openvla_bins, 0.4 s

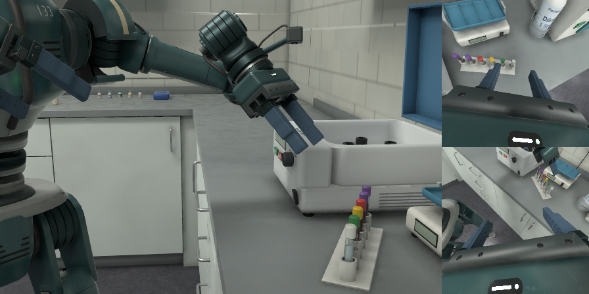R -209 -58 565, 56 44 71, 82 -14 -56, 110. L 127 -11 700, 59 79 -18, -50 19 -84, 60. Camera 361, 0 -97 -23

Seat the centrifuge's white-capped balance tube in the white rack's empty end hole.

done
